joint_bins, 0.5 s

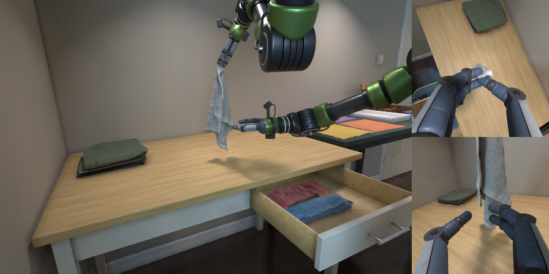R joints -24 2 61 109 -50 -28, 543 94 990, 85 51 -10, 51 -86 0, 30, tips 0 -24 146, 12 23 147, -12 23 146. L joints -21 19 109 -19 -79 160, 630 117 1228, 28 41 -87, 89 -44 8, 0, tips 0 4 141, 12 -4 144, -12 -4 144. Torso joints 833. Base. Camera -201 533 1184, 90 -36 -26, -38 -92 -5

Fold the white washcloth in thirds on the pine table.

122 134 120 139 137 120 60 128 128 128 128 128 128 128 128 128 128 128 128 128 128 128 0 128 128 128 128 128 128 128 128 128 128 128 128 128
